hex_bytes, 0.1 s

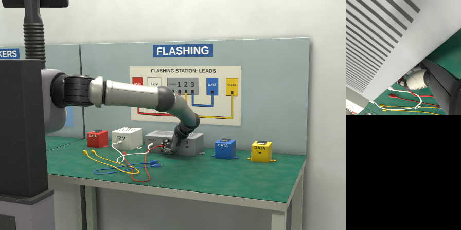R -52 410 1787, -80 17 57, 10 98 -14, 2, tips 12 34 104, 20 48 106, 6 49 106, -8 32 49. Base. Camera 452, 0 15 99, 100 2 0

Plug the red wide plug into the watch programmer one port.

800800800800800800FFF7F376683380985C81B81185B81A800800800800800800
